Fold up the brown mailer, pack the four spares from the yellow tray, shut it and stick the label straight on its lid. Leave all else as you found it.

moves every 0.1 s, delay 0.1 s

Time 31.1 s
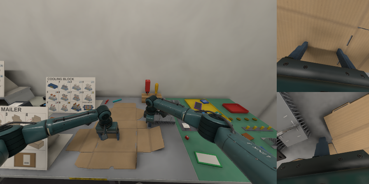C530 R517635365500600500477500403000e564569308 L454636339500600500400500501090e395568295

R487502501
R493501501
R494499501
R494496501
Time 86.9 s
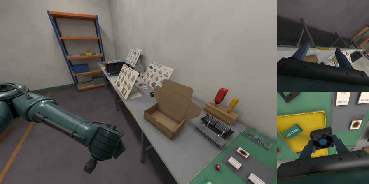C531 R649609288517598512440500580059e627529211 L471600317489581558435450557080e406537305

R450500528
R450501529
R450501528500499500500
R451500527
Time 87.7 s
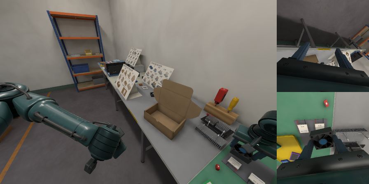C531 R610609309516598513438500578059e632541232 L471600317489581558435450557080e406537305

R451500530500499500500
R453500532e487528553
R454500535500499500500e482524555
R457500538
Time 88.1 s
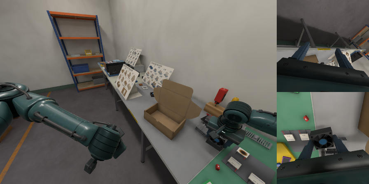C531 R590609322516598513437500578059e629553253 L471600317489581558435450557080e406537305

R459501540
R461501542501499500500
R464500544
R466500546
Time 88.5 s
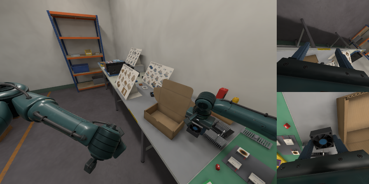C531 R573609339516598513436500577059e618561275 L471600317489581558435450557080e406537305

R468500548500499500500
R470500548e459498538
R471499549501499500500
R471500549
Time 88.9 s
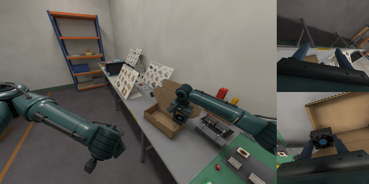C531 R560609358516598512436501577059e602563292 L471600317489581558435450557080e406537305

R471503548501499500500
R475513543
R480526535
R489541521501499500500
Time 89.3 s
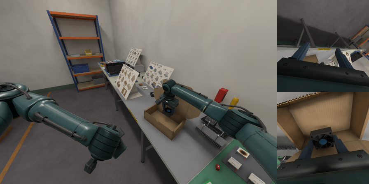C531 R549612377516598512435501576059e581562305 L471600317489581558435450557080e407537305

R497547508
R502540501
R502526500
R501511500
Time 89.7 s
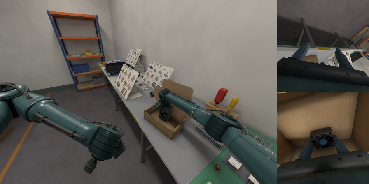C531 R547630381516598513435500576059e570568306 L471600317489581558435450557080e406537305

hold
hold
R500501500500500500511
hold
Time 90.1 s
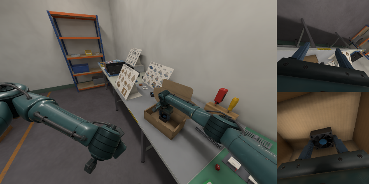C531 R547630381516598513435500576060e570569306 L471600317489581558435450557080e406537305

hold
hold
R500496500
R500478500e508488502
R501457499
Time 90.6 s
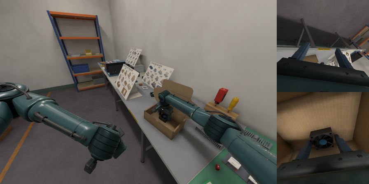C531 R547630380516598513435500576070e570569306 L471600317489581558435450557080e406537305

R505448491500501500500
R510456480500503500500
R518473467500506500500
R523488456499507500500
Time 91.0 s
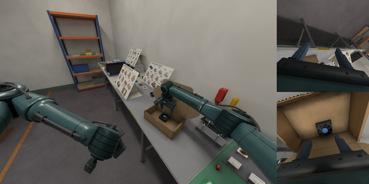C531 R549612377516598514436500577070e579562305 L471600317489581558435450557080e406537305

R526498449499508500500e549506472
R526501448499508500500e545505470
R526502447499508500500e543503467
R526501449499508501500
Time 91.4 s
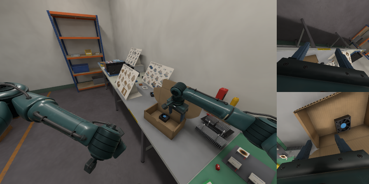C531 R559608358518598512444500583070e599563295 L471600317489581558435450557080e406537305

R529501450499508500500
R531501451499509500504
R535501454499509500500
R538500457499508500500
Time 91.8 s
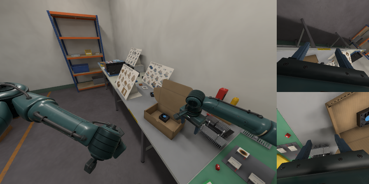C531 R572609335519598510455499589074e617563275 L471600317489581558435450557080e406537305

R543500462499508500500
R545501466499507500500
R550501471499506500500
R552500475499506500500
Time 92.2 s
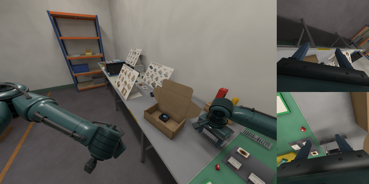C531 R587609321520598508464500593074e626558260 L471600317489581558435450557080e406537305

R552499480500506500500
R554500482500506500500
R554500483500505500500
R554500484500506500500
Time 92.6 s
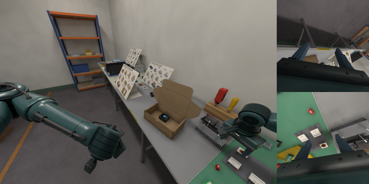C531 R609609312520598506472500596074e632547242 L471600317489581558435450557080e406537305

R554499484500506500500
R554500484500506500500
R555500483500505500500
R554500483499505500500e499493485
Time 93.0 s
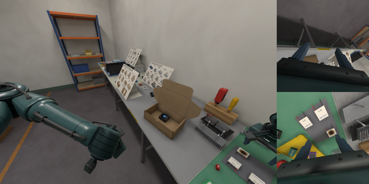C531 R631609306520598504480500598074e632539230 L471600317489581558435450557080e406537305

R554500484499506499500
R554499485500506499500
R554500483500506500500
R554499483500505500500
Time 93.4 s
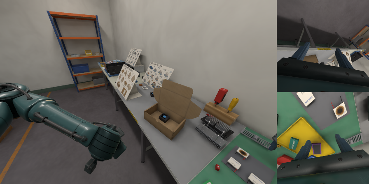C531 R657609298521598502489500599074e631536225 L471601317489581558435450557080e406537305

R554500483500505499500
R553501485500506499500
R551508485500507500500
R547518486500507500500
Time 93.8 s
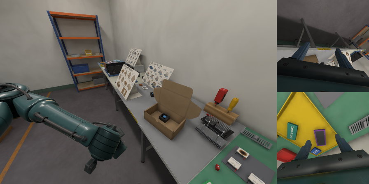C531 R676609292521598501496500600074e631537227 L471601317489581558435450557080e407537305

R534533490500508499500
R519543494500508499500
R507532498500506499500
R502513500
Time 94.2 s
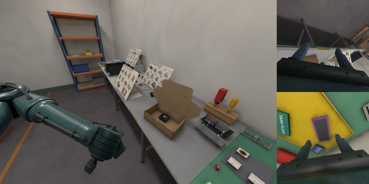C531 R691621287520598498507500600074e632544235 L471601317489581558435450557080e406537305

hold
hold
R493511501
R487522502
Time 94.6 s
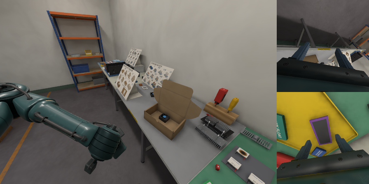C531 R692625287521598498509500600074e632545236 L471601317489581558435450557080e407537305

R488524502
R495518500
R499510500
hold
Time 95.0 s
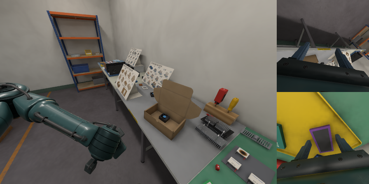C531 R688633288521598498509500600074e632547237 L471601317489581558435450557080e407537305

hold
R500499500500500500475
hold
R500500500
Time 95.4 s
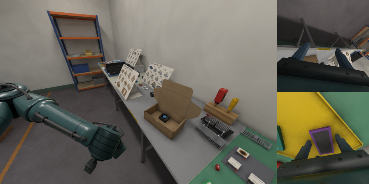C531 R688634288521598498509500600072e632547238 L471601317489581558435450557080e407537305

hold
hold
hold
R500497500
R500478500
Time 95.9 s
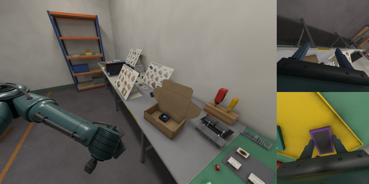C531 R688634288521598498509500600055e632547238 L471601317489581558435450557080e407537305

R499457501
R492446503
R482451506500498500500
R468465511500495500500
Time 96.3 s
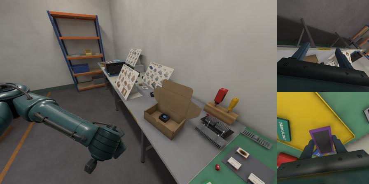C531 R687620288521598498509500600055e632542232 L471601317489581558435450557080e407537305

R457481514500493501500
R450492517500492501500e499498490
R447498518500492501500e499499494
R447501518500492500500e500501500
